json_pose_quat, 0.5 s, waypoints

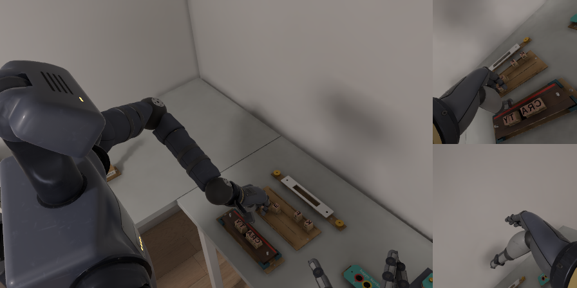R 417 -277 1305, 50 87 3, 85 -50 20, 96, tips 15 -12 123, 21 106 124, 4 106 125, -13 107 122, -28 104 102. L 470 157 893, 4 3 -100, -98 -17 -4, 14, tips 15 -26 124, 16 -67 125, 7 -43 74, -10 -40 66, -21 -39 59. Camera 145 -516 1878, 24 70 -67, 90 -42 -12
{"right": {"position": [0.417, -0.277, 1.305], "rotation": [0.296, -0.565, -0.405, -0.655], "gripper": 0.096, "thumb": [0.015, -0.012, 0.123], "index": [0.021, 0.106, 0.124], "middle": [0.004, 0.106, 0.125], "ring": [-0.013, 0.107, 0.122], "little": [-0.028, 0.104, 0.102]}, "left": {"position": [0.470, 0.157, 0.893], "rotation": [0.024, -0.765, 0.644, -0.003], "gripper": 0.014, "thumb": [0.015, -0.026, 0.124], "index": [0.016, -0.067, 0.125], "middle": [0.007, -0.043, 0.074], "ring": [-0.010, -0.040, 0.066], "little": [-0.021, -0.039, 0.059]}}

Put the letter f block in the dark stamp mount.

{"right": {"position": [0.418, -0.277, 1.305]}, "left": {"position": [0.595, 0.127, 0.880], "rotation": [-0.001, -0.769, 0.639, 0.001], "gripper": 0.015, "thumb": [0.016, -0.026, 0.124], "index": [0.015, -0.068, 0.125], "middle": [0.006, -0.043, 0.074]}}
